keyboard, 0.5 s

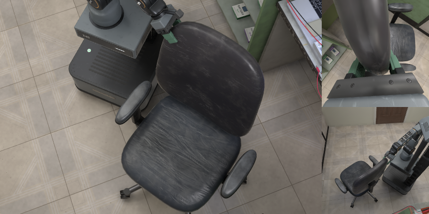R 25 1449 853, 55 73 -40, -44 -16 -88, 54. Camera 2383, -2 93 36, 100 2 0

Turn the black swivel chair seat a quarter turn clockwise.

> a85 r1 s23 q17 l1 x10
